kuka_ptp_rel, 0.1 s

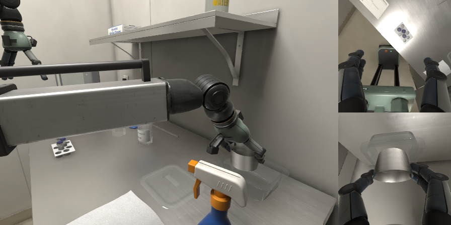R joints 64 92 216 13 -54 -110, 438 -855 135, 43 -47 -77, 74 68 0, 73, tips 0 -49 145, 12 40 147, -12 42 147. L joints -29 116 208 0 -115 119, 549 -103 325, 1 0 -100, 0 -100 0, 126, tips 0 75 145, 12 -74 147, -12 -74 147. Torso joints 688. Camera -37 -704 397, 94 12 -31, 13 -99 0

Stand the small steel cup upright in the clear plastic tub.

R: GRIP(58.6)
